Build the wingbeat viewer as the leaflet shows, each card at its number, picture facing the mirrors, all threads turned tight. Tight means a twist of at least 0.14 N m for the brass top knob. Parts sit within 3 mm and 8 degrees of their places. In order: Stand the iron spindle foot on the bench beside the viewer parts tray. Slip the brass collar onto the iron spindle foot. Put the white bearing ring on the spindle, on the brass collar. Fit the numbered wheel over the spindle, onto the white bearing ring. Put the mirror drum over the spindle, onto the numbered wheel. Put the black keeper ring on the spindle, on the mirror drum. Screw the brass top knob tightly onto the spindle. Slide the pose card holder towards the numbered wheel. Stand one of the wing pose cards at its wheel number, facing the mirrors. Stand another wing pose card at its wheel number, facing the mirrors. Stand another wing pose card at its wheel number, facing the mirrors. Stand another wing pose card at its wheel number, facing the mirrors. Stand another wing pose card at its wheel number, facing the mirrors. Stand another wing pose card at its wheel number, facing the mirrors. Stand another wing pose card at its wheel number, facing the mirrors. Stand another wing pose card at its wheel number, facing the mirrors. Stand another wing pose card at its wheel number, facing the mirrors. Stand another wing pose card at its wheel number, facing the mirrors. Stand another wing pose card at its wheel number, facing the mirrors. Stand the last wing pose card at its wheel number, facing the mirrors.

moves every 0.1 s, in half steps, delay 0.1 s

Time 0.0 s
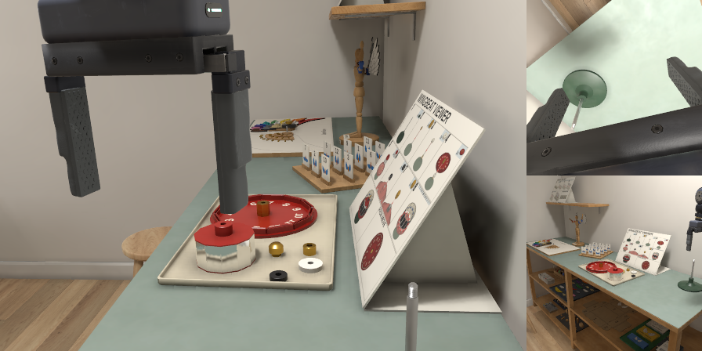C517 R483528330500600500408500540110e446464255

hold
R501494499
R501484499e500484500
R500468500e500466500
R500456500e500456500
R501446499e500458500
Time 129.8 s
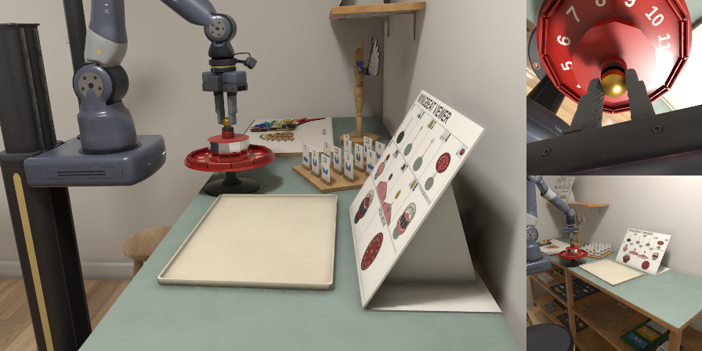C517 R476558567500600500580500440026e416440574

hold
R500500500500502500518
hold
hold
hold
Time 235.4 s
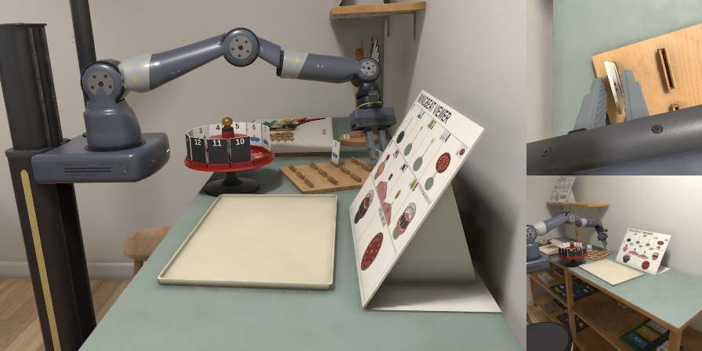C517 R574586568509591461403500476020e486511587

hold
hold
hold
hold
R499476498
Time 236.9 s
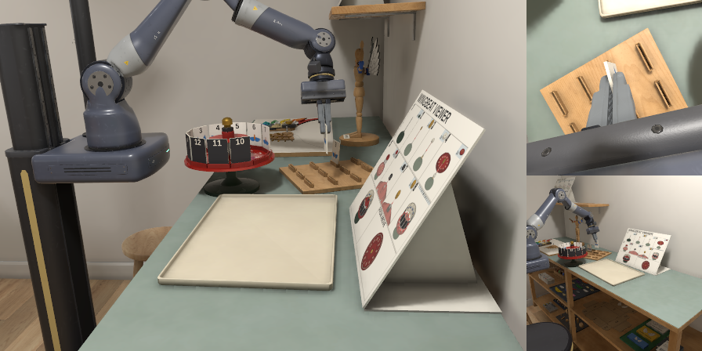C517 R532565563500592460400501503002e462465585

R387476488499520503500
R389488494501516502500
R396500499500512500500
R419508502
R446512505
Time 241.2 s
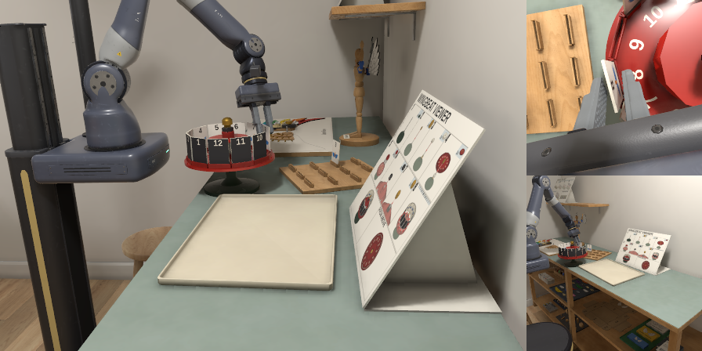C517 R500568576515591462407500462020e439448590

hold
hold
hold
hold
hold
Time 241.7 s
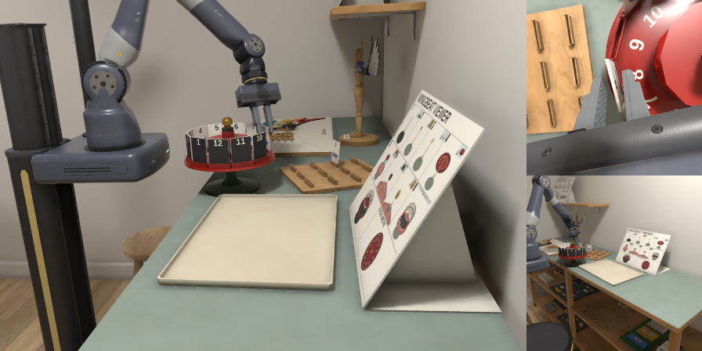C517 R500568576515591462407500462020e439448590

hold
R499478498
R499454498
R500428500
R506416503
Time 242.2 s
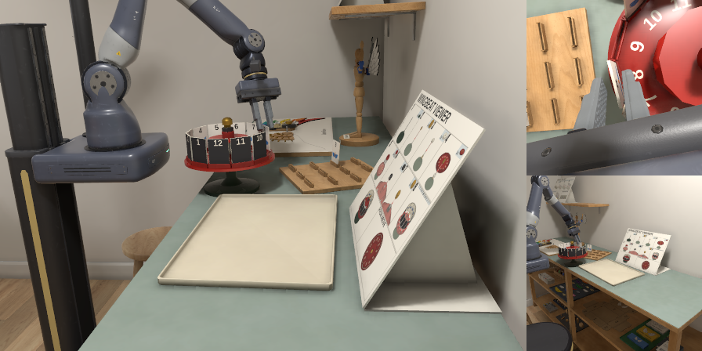C517 R500561576515591462407500462020e433445589

R532446516500504500500
R562496532500506500500
R582530539500506500500
R583544541500506500500
R581548542500506500500
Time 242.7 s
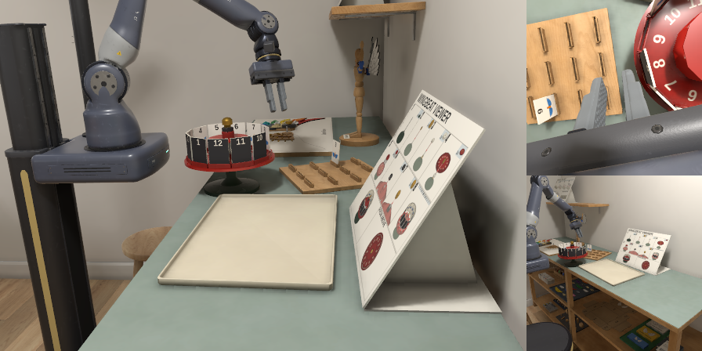C517 R512554582514591462406500465020e439448592

R581548542500504500500
R583548541501504497500
R582548539501506497500
R577546539500506500500
R572544538500504500500
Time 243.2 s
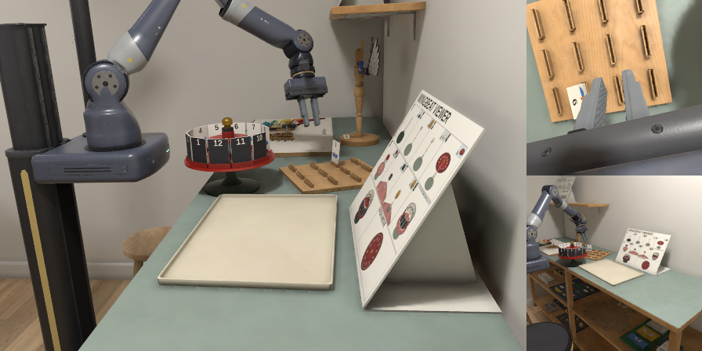C517 R537569595511591461404500471020e464470601

R557534528501504497500
R538520518
R517508509
hold
R499498498500500500500
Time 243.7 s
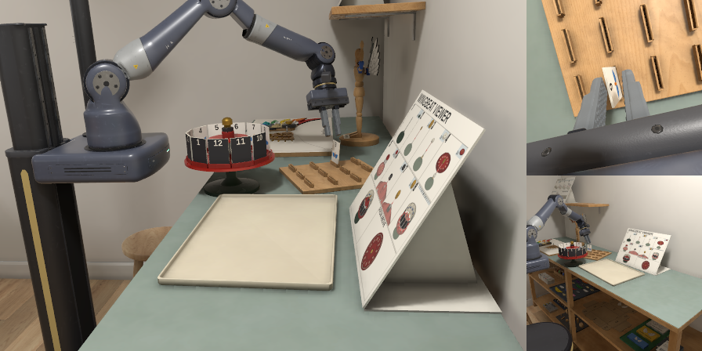C517 R548576601511591461404500474020e471480604

hold
hold
R500518500500502500500
R504538502500506500500
R504544502
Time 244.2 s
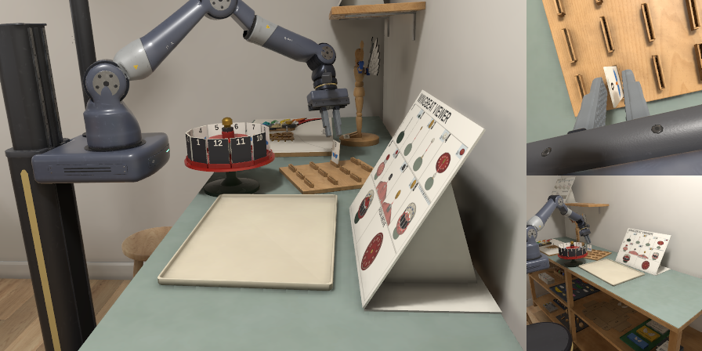C517 R548577601510591461403500474020e472481604

R500538500
R497524499
hold
hold
R496498498502500499480
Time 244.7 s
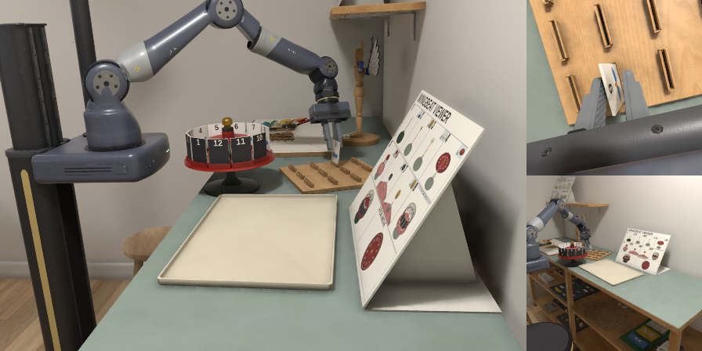C517 R549586601509591460403500476020e475487605

hold
hold
R499498498
hold
hold
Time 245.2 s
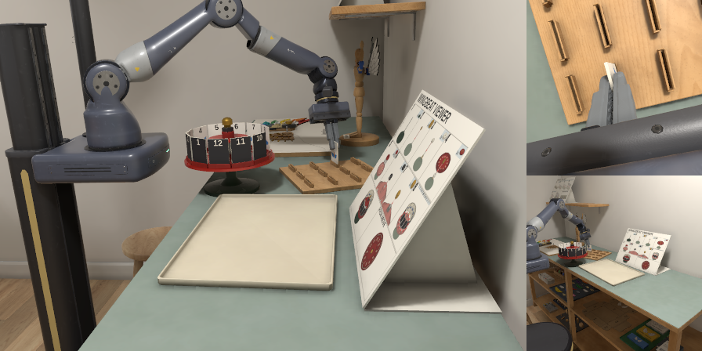C517 R549586601510591461403500476002e475486605

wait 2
R499478498
R495456496500502500500
R482440480500506500500
R465440462500510500500
R449448442500514500500
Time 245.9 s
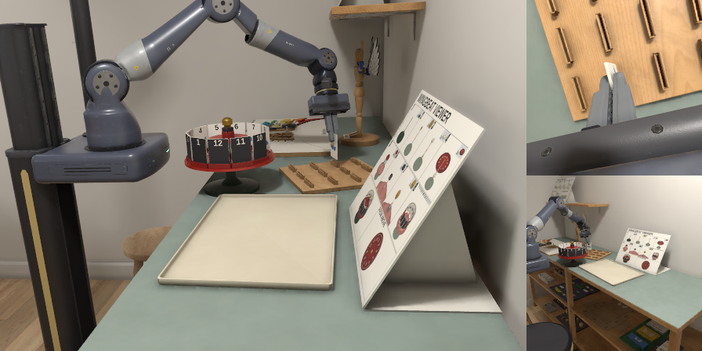C517 R548578600509591461402500478002e472481604

R436462428498520501500
R432468424498522501500
R432468424500522500500
R432468424500520500500
R432470424500520500500
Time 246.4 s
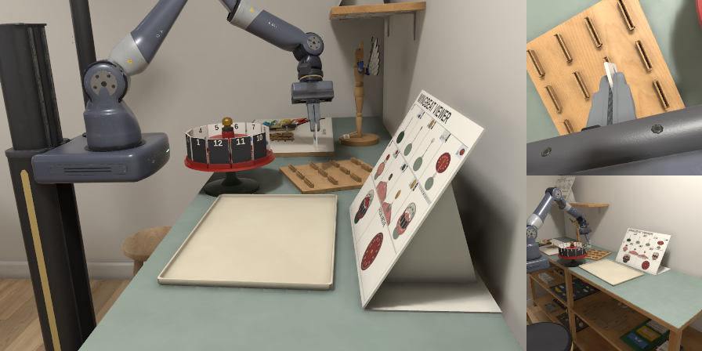C517 R532568582502591459400500495002e462466594

R430470425501520502500
R427474431501520502500
R419486447498516501500
R418500468498510501500
R430508487500506500500
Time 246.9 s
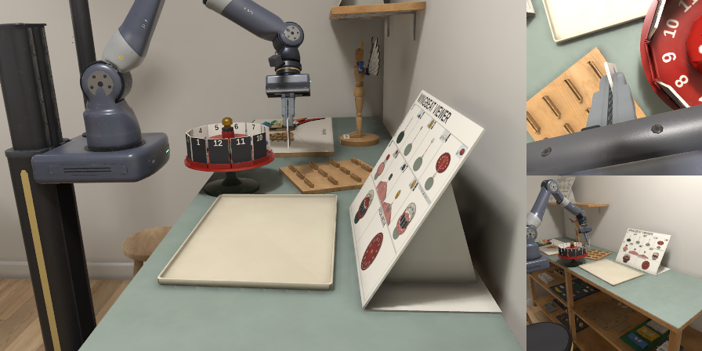C517 R513561563495592460401500513002e450454585

R452510500
R476506502
R491502500
hold
hold
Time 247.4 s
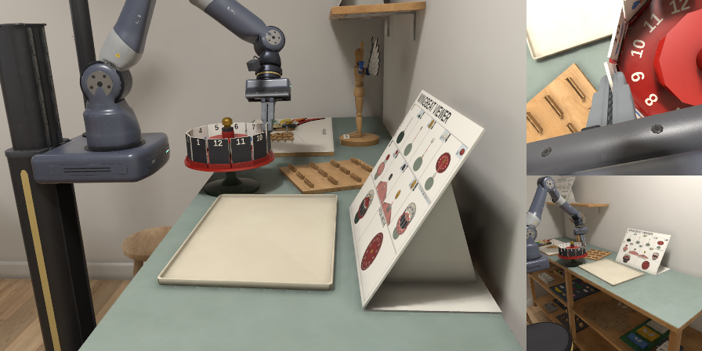C517 R502563562494591460401500515002e444451584

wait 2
R500500500
R498502501
R497506499
R497510499
R499510498
R500510500
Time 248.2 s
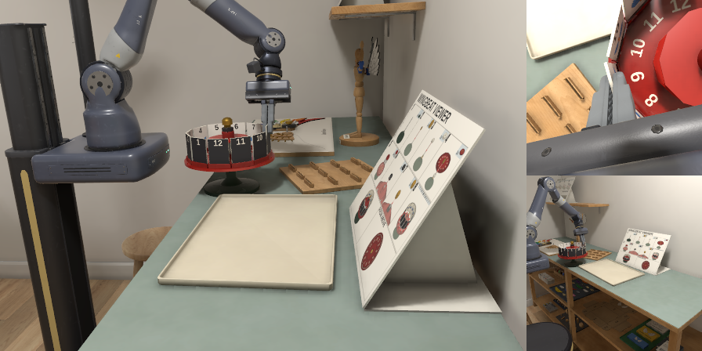C517 R502565562494591460401500515002e445451584

R497512499
R499498498
hold
hold
hold
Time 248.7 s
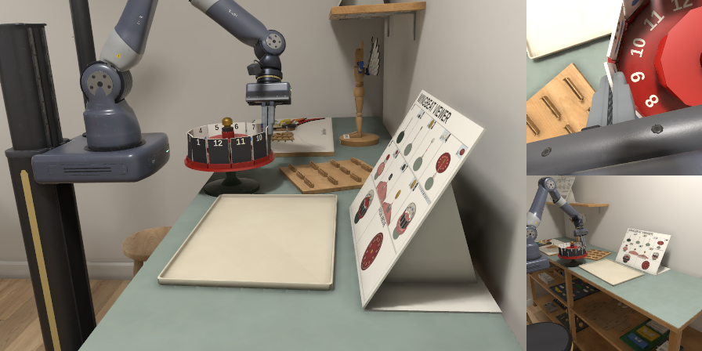C517 R502565562494592460401500515002e446452584

hold
hold
hold
hold
hold
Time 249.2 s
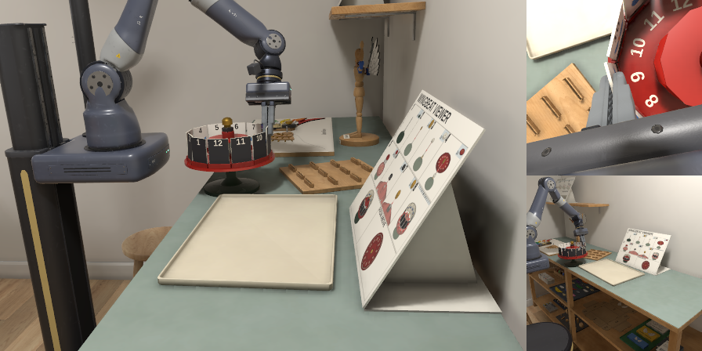C517 R502565562494591460401500515002e446452584

hold
hold
hold
hold
hold
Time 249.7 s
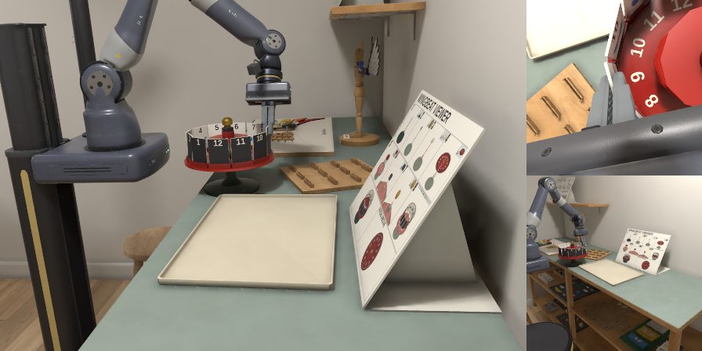C517 R502565562494591460401500515002e446452584

hold
hold
hold
hold
hold
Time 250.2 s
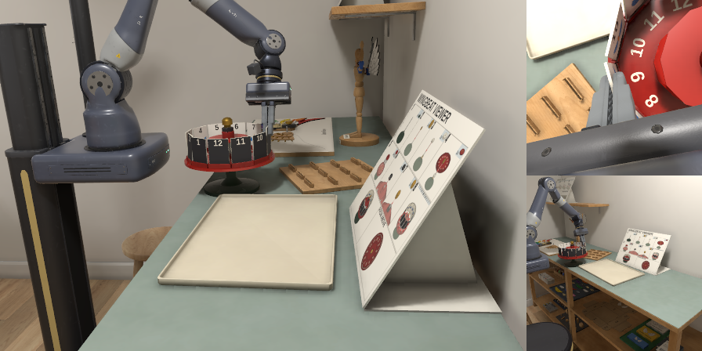C517 R502565562494591460401500515002e446452584

hold
hold
hold
hold
hold
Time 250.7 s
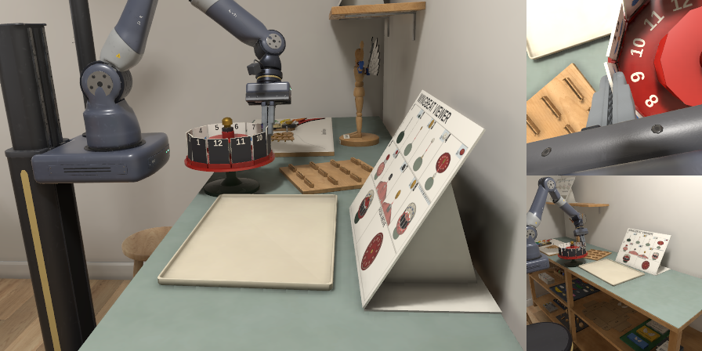C517 R502565562494591460401500515002e446452584

hold
hold
hold
hold
hold
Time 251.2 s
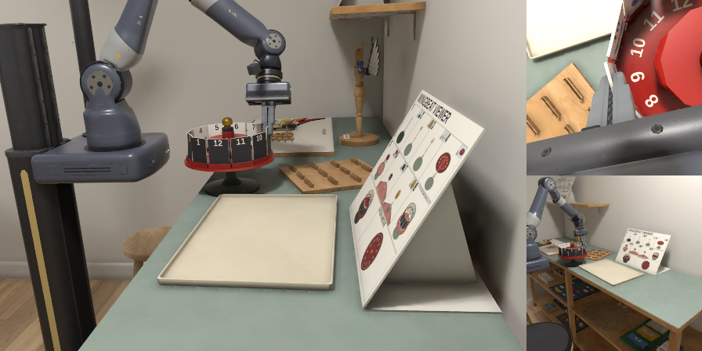C517 R502565562494591460401500515002e446452584

hold
hold
hold
hold
hold
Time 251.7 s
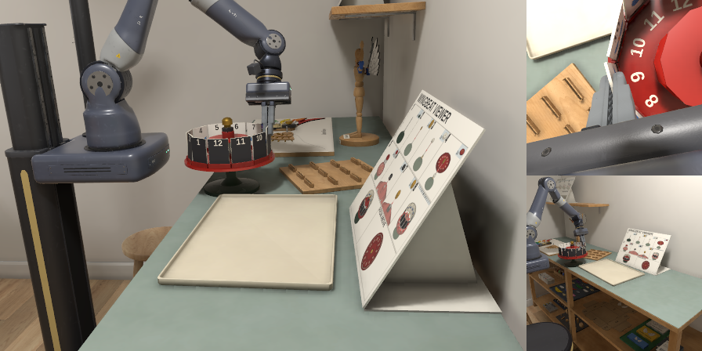C517 R502565562494591460401500515002e446452584

hold
hold
hold
hold
hold
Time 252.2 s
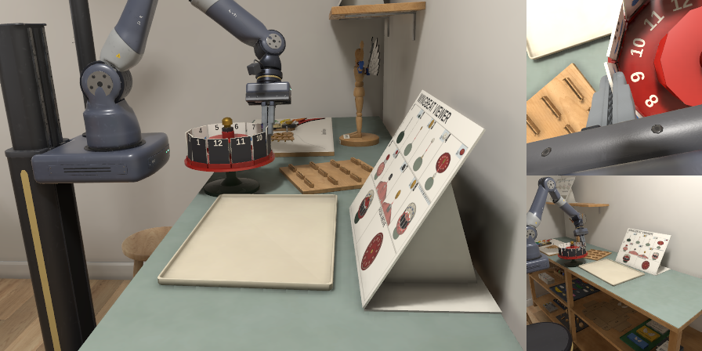C517 R502565562494591460401500515002e446452584

hold
hold
hold
hold
hold
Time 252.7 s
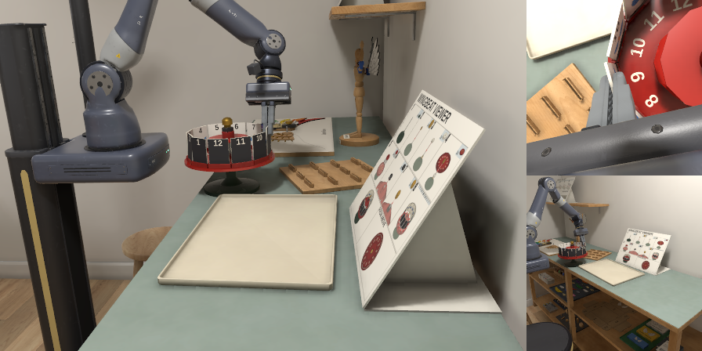C517 R502565562494591460401500515002e446452584

hold
hold
hold
hold
hold
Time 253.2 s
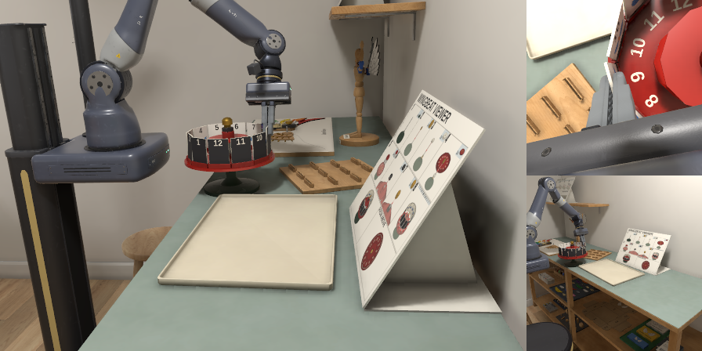C517 R502565562494591460401500515002e446452584

hold
hold
hold
hold
hold
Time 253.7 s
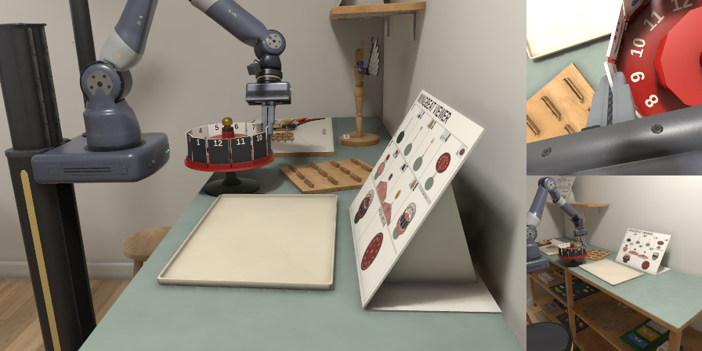C517 R502565562494591460401500515002e446452584

hold
hold
hold
hold
hold
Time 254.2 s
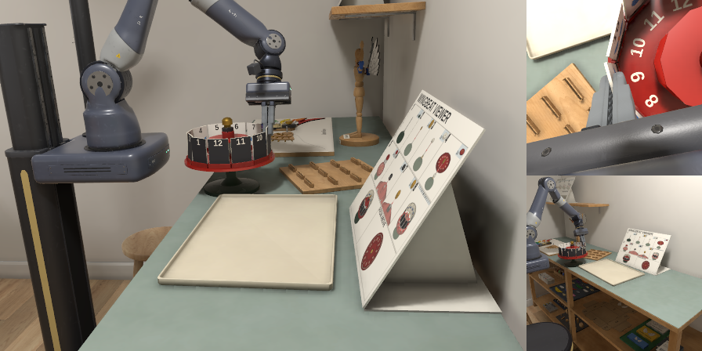C517 R502565562494591460401500515002e446452584

hold
hold
hold
hold
hold
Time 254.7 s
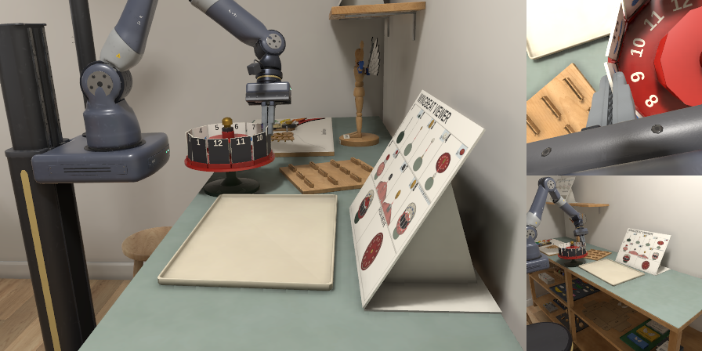C517 R502565562494591460401500515002e446452584

hold
hold
hold
hold
hold
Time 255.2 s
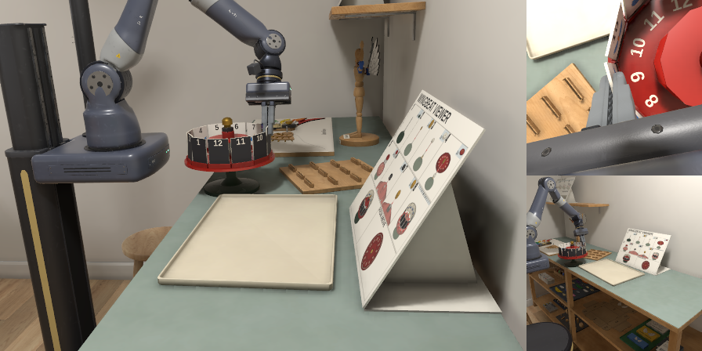C517 R502565562494591460401500515002e446452584

hold
hold
hold
hold
hold
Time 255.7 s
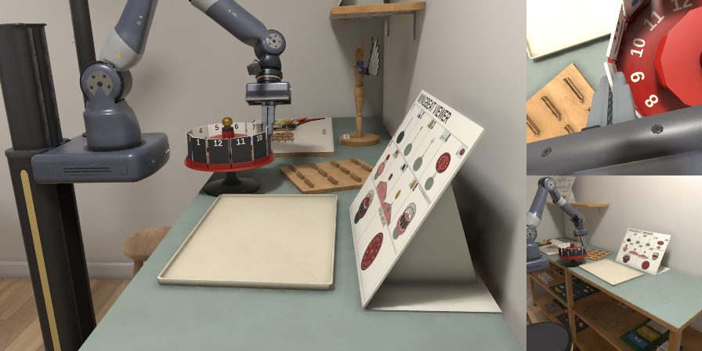C517 R502565562494591460401500515002e446452584

hold
hold
hold
hold
hold
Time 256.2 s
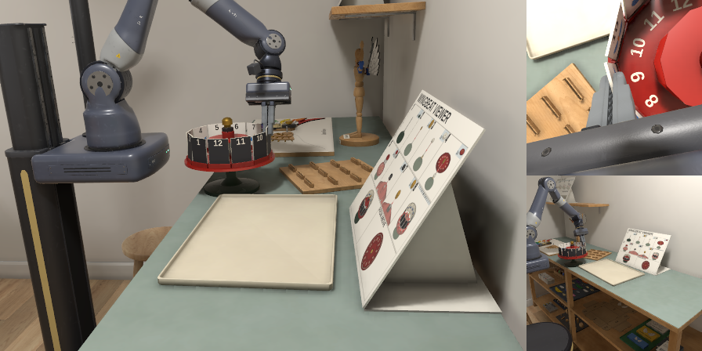C517 R502565562494591460401500515002e446452584

hold
hold
hold
hold
hold
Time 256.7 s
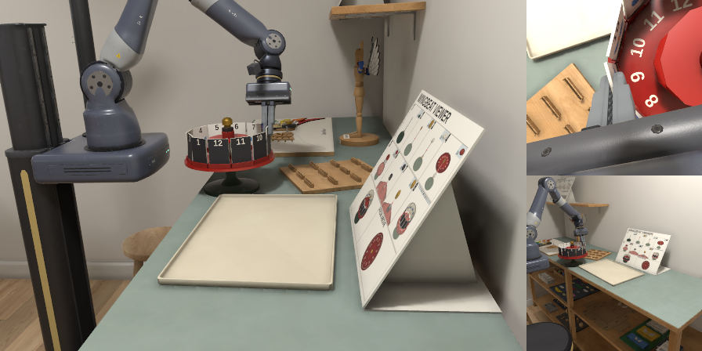C517 R502565562494591460401500515002e446452584

hold
hold
hold
hold
hold
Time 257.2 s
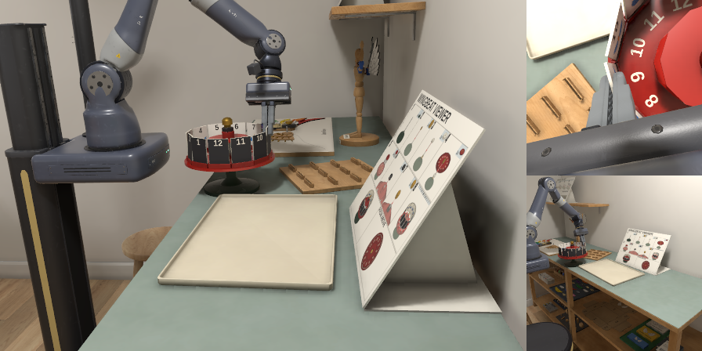C517 R502565562494591460401500515002e446452584

hold
hold
hold
hold
hold
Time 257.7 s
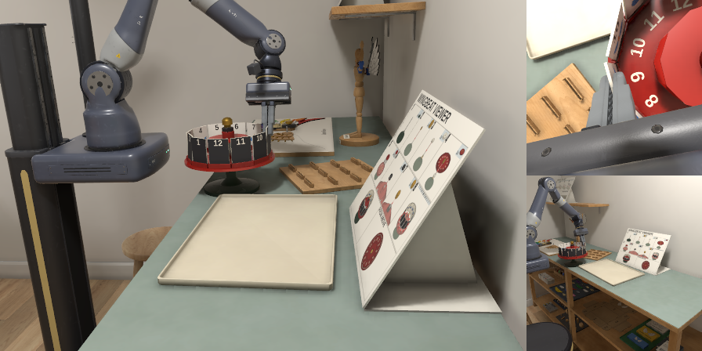C517 R502565562494591460401500515002e446452584

hold
hold
hold
hold
hold
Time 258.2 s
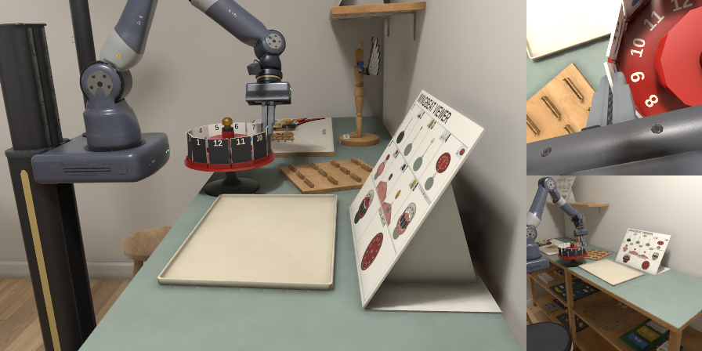C517 R502565562494591460401500515002e446452584

hold
hold
hold
hold
hold
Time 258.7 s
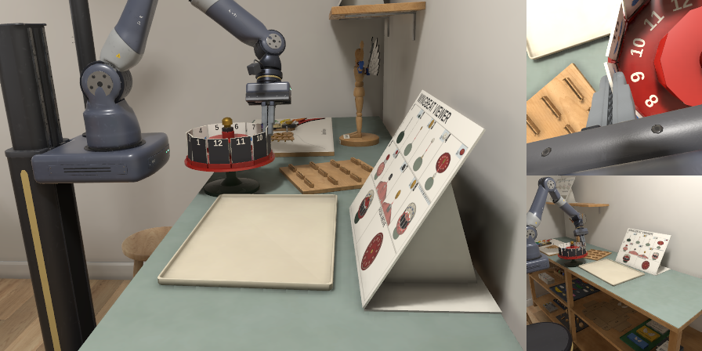C517 R502565562494591460401500515002e446452584

hold
hold
hold
hold
hold
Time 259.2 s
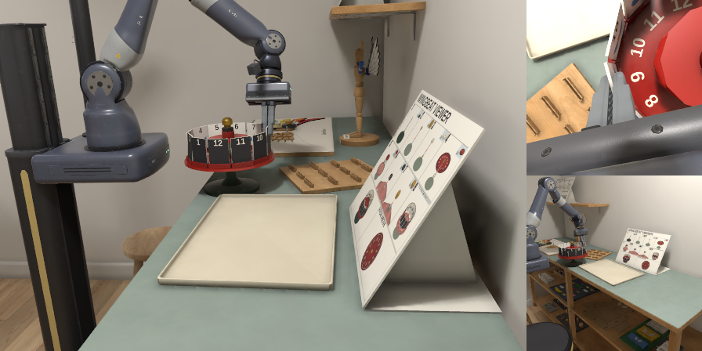C517 R502565562494591460401500515002e446452584

hold
hold
hold
hold
hold
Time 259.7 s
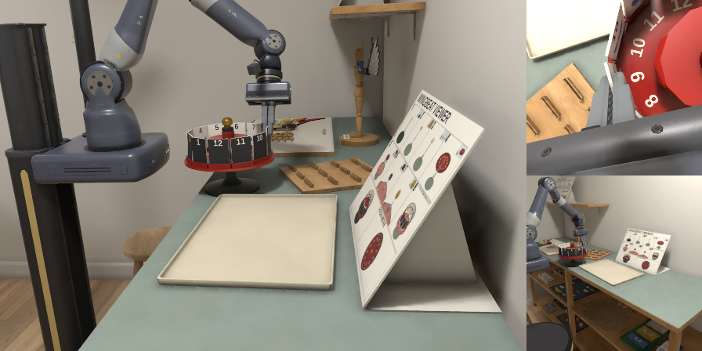C517 R502565562494591460401500515002e446452584

hold
hold
hold
hold
hold
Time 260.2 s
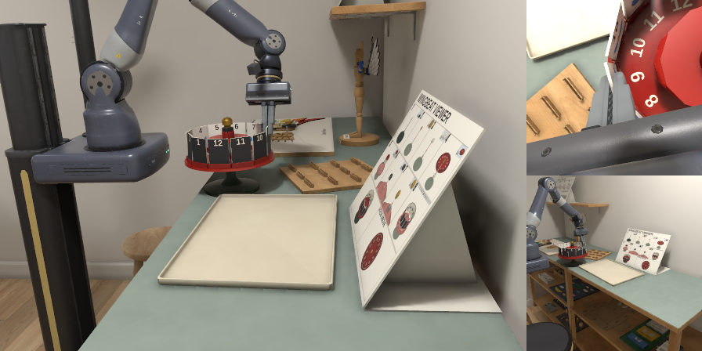C517 R502565562494591460401500515002e446452584

hold
hold
hold
hold
hold
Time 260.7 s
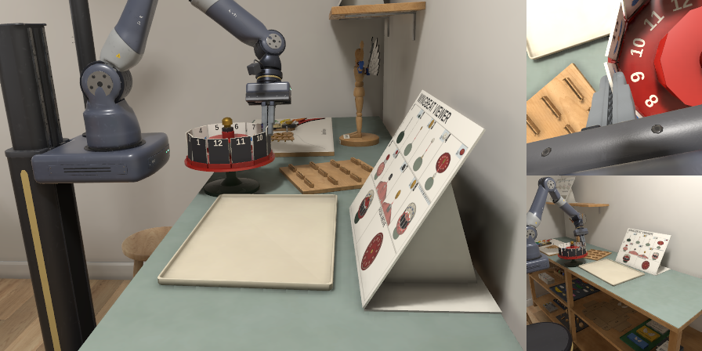C517 R502565562494591460401500515002e446452584

hold
hold
hold
hold
R497500499
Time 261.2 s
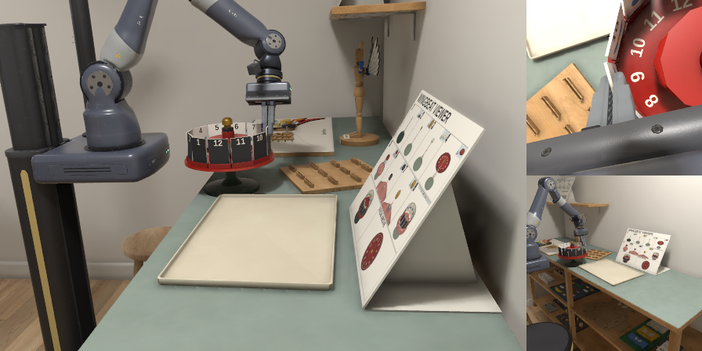C517 R502565562494591460401500515002e446452584

R497504499
R498508501
R498510501
R497506499
hold
